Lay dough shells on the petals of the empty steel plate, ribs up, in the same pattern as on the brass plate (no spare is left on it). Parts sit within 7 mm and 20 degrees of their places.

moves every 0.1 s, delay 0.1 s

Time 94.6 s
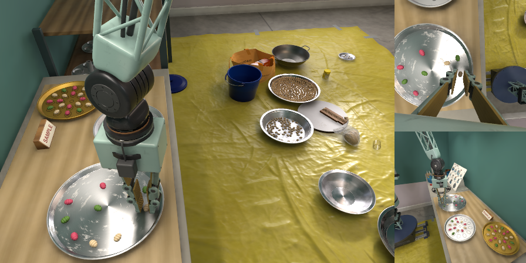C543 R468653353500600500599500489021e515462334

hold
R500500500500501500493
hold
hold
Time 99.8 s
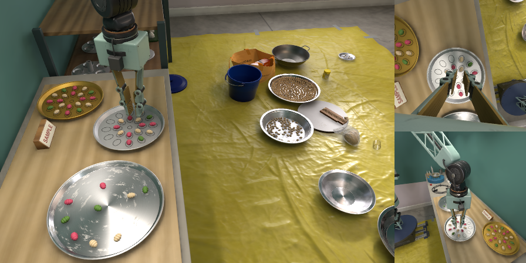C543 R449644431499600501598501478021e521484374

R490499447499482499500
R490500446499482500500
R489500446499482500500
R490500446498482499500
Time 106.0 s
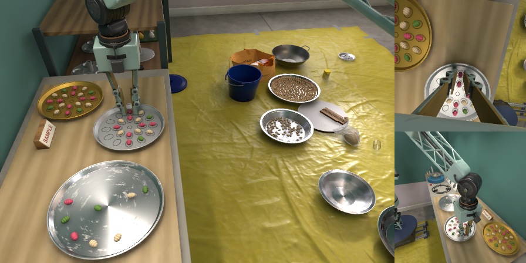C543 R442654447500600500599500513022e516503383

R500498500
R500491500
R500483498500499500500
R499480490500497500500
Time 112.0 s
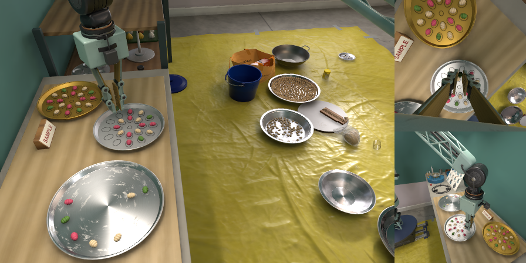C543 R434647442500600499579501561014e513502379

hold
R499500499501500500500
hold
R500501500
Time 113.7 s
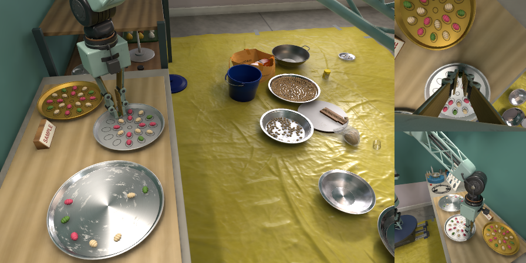C543 R434654443500600500579500561018e512508381

hold
R500499500
R500492500
R500483498500499500500
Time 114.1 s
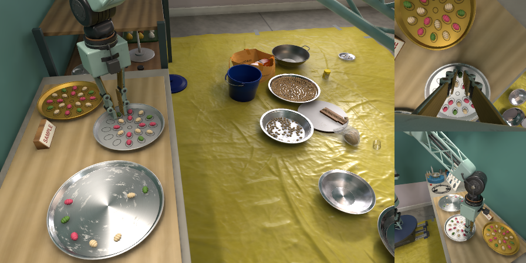C543 R434654443500600500579500561022e512507381

R503479490500496500500
R507481479500492500500
R510486466500487500500
R512489458500484500500
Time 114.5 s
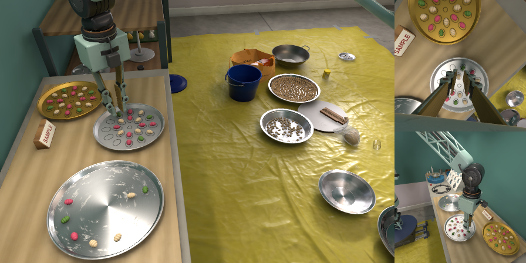C543 R435646437499600500574500568022e514499377

R514493453500482499500
R515497451499481498500
R515499450499481498500
R515500450499481499500
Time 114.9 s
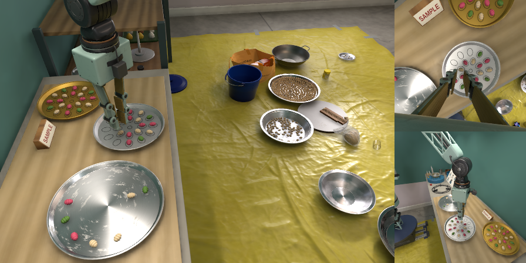C543 R441643416499600501553499585022e516483366

R515499450498481499500
R514499451498481498500
R514501451498481498500
R514501450499481499500
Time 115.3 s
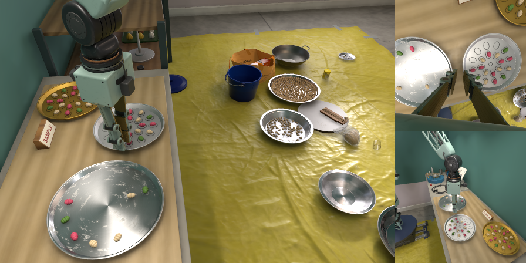C543 R448643395499600501526499597022e517472355

R515500451499481499500
R515501451498481498500
R513505455498483498500
R512508461498485499500
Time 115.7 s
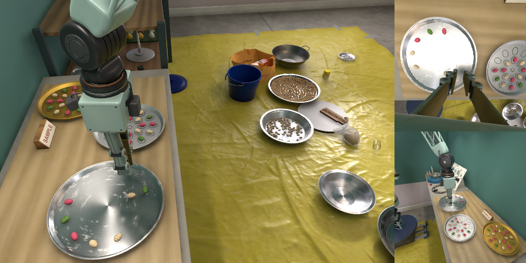C543 R455644371499600501495499600022e517463340

R508509471498489499500
R505508482499493499500
R502506491
hold
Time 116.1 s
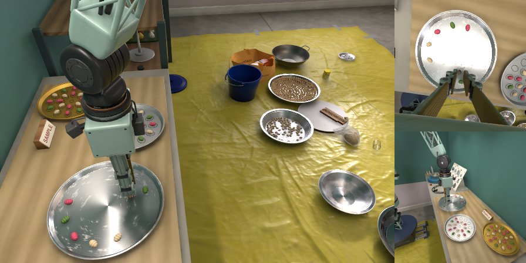C543 R457647362500600501483499598022e515463336

hold
hold
R500508501499501500500
R500516501499502500500
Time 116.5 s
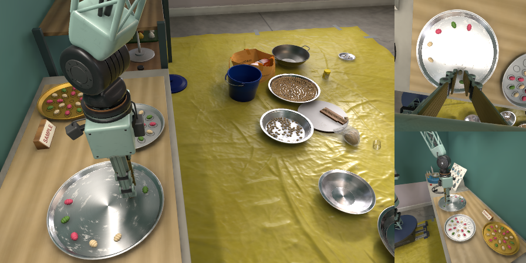C543 R457648362500600500483500599022e514464337

R500517500
R500511500
R500505500
R500503500
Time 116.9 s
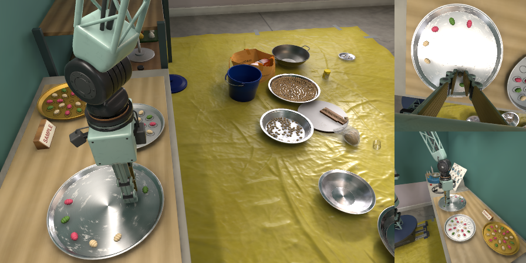C543 R457654362500600500485500599022e512467338

hold
hold
R500500500500500500492
hold
hold
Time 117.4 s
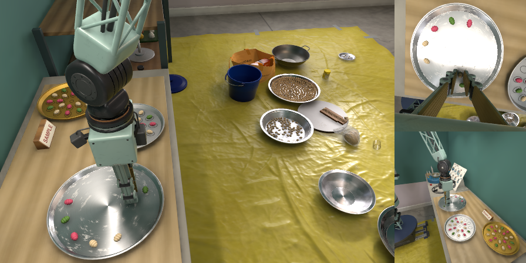C543 R457654362500600500485500599022e512468338

hold
hold
hold
R500495500
R500487500
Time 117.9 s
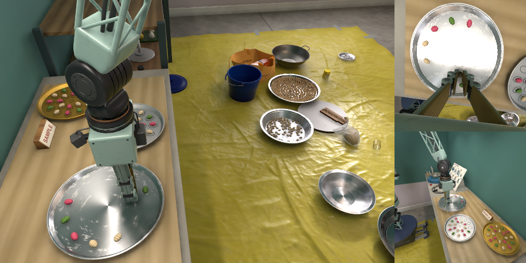C543 R457654362500600500485500599014e512467338

R498480506500502500500
R493480516500504500500
R488484529500506500500
R484488540500508499500
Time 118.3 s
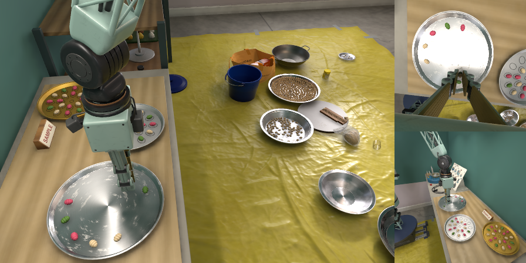C543 R454645369500600500490500599014e516464340

R481492548500510499500
R479497551500511500500
R479500551501511501500
R479501552501511501500
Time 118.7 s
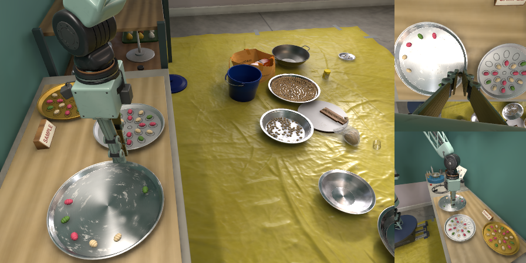C543 R447643387501600499504501600014e515469348

R478501552502511501500
R479501553502511501500
R479501552502511502500
R479502552502511502500
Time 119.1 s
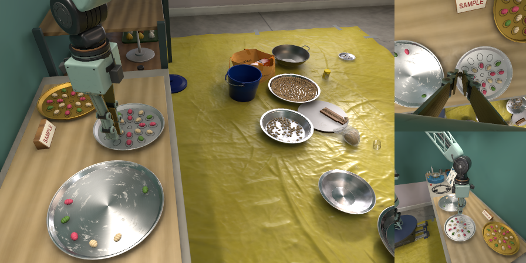C543 R437643412501600498522501597014e513484363

R479505549502510501500
R481508546502509501500
R485510537502507502500
R489510525502505502500
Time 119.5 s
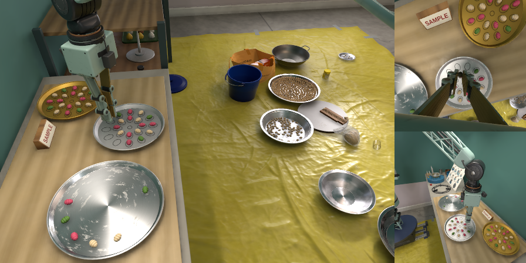C543 R430645430502600498534501594014e511497371

R493508514502503502500
R497505506
R500501501
hold
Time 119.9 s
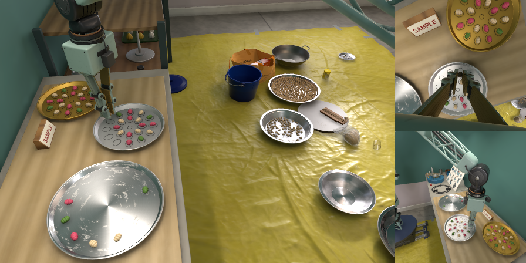C543 R428647436500600499538501593014e510504375

R500500500501500500500
hold
hold
hold
R499509499
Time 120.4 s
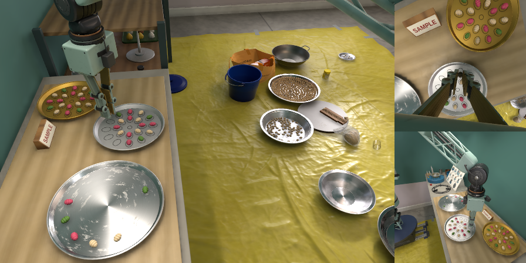C543 R428647436500600500538500593014e510503375

R499516499
R500517500
R501510500
R500504500
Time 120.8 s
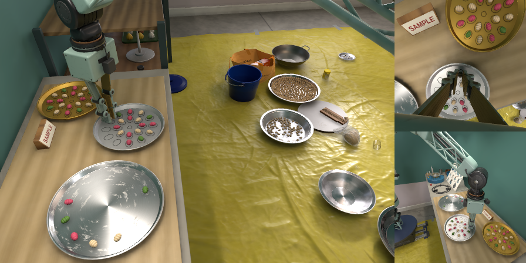C543 R428653435500600500538500593014e509507376

R500503500500500500508
hold
hold
hold
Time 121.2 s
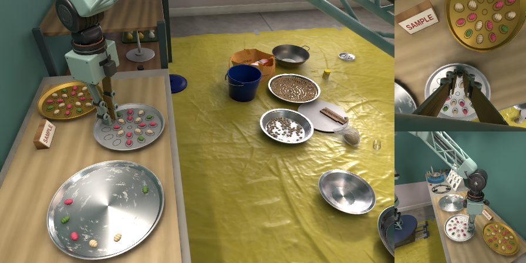C543 R428654435500600500538500593022e508507376

R500499500
R500491500
R499483498
R498479489500498500500
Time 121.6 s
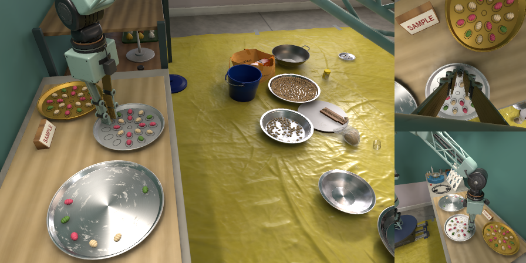C543 R428652435500600500538500593022e509506376

R497482476500495500500
R496486462500493500500
R495489453500491500500
R494494447500489499500
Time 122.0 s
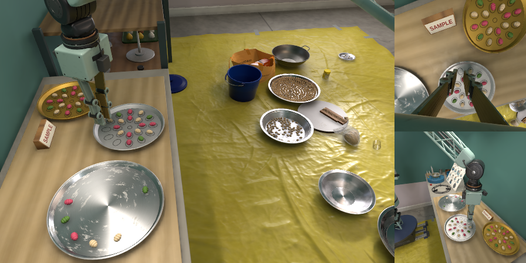C543 R426644423499600500530500595022e509497369

R494497445499489499500
R494498445499489499500
R494500446499489499500
R493500445499489499500
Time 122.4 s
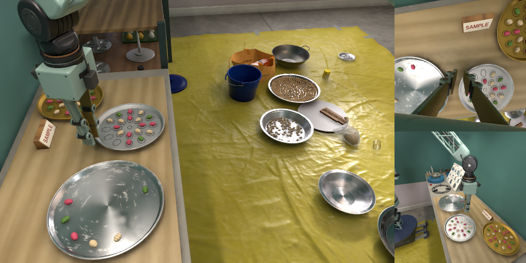C543 R424643400499600501514499599022e506487356

R494500445499489499500
R494500445499489499500
R494501446498490500500
R494506450498490500500
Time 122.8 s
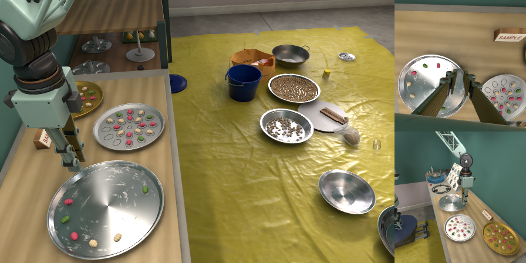C543 R421643375500600502497498600022e503481341

R495508456499491499500
R497509467499494499500
R498508480498496500500
R499505491
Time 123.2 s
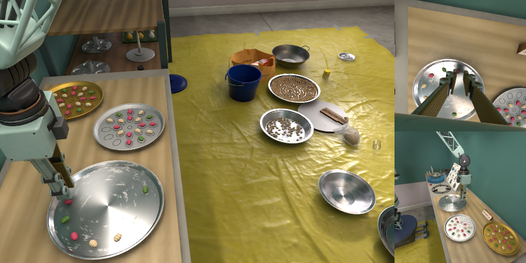C543 R419647358500600502486498599022e500480330

hold
hold
hold
hold
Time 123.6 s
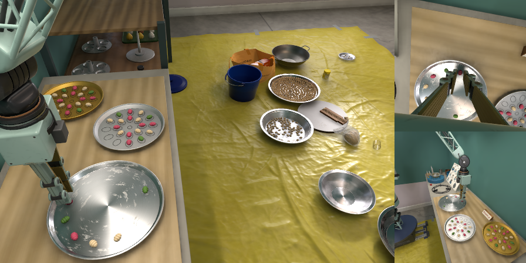C543 R419647357500600500485500599022e499481330

R501508500
R501516500
R500517500
R500511500
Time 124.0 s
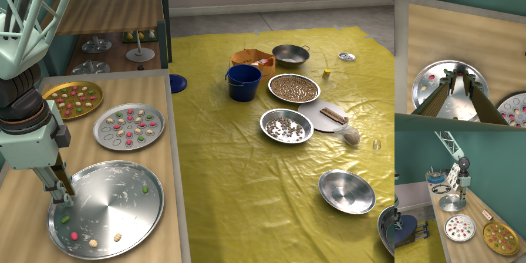C543 R419652357500600500485500599022e498483331

R500505500
R500503500
hold
R500500500500500500492
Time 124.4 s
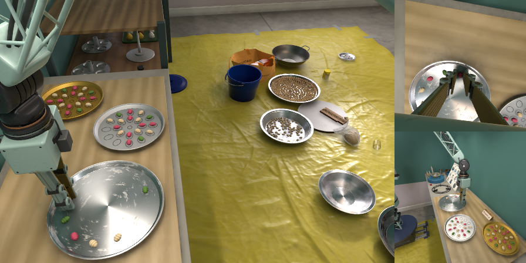C543 R419654357500600500485500599022e497485331

hold
hold
hold
R500499500
R500491500
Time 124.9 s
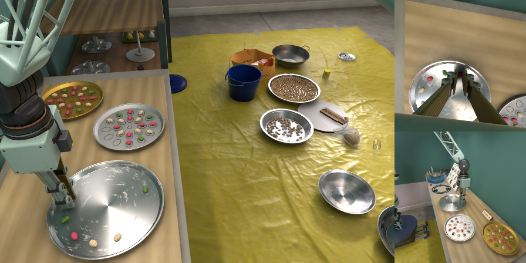C543 R419654357500600500485500599014e497485331

R501483502
R502479510
R502481521
R503486533500501500500
